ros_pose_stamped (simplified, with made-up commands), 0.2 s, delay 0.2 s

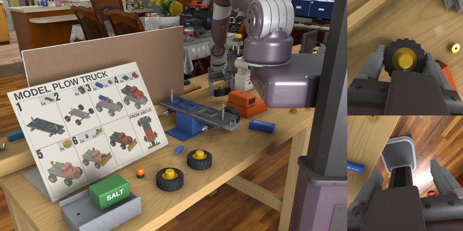R 326 -127 1019, 0 0 -100, 0 -100 0, 94. L 544 246 857, 31 -16 -94, 3 -98 18, 75. Base. Camera -801 406 1329, 91 4 -40, 4 -100 -2
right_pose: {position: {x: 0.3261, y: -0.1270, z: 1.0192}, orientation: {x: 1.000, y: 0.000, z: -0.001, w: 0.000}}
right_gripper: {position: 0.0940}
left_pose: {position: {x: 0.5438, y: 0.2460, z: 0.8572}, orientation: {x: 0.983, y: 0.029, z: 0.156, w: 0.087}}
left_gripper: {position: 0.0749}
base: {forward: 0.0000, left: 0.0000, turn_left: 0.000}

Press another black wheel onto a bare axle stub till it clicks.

right_pose: {position: {x: 0.3259, y: -0.1269, z: 1.0193}, orientation: {x: 1.000, y: 0.000, z: -0.001, w: 0.000}}
left_pose: {position: {x: 0.5378, y: 0.2542, z: 0.8591}, orientation: {x: 0.971, y: 0.180, z: 0.142, w: 0.062}}
left_gripper: {position: 0.0650}
base: {forward: -0.0001, left: 0.0001, turn_left: 0.000}
